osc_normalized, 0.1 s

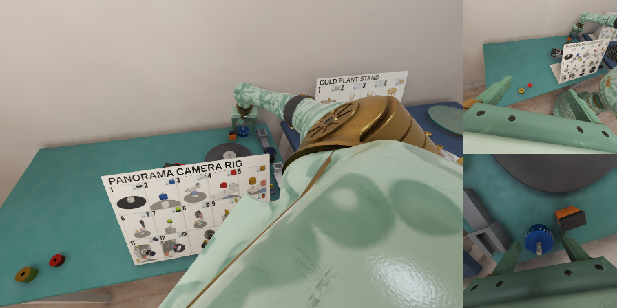R 425 -628 32, 5 -9 -99, 80 60 -1, 79. L 490 311 424, 23 -72 -65, -96 -29 -2, 110. Base. Head -54 50. Camera 90 -62 633, 37 -52 -77, -81 -58 0

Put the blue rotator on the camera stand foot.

[0.003, -0.002, -0.021, 0.000, 0.000, 0.000, -0.43, 0.000, 0.000, 0.000, 0.000, 0.000, 0.000, -1.00, 0.000, 0.000, 0.000, 0.000, 0.000]
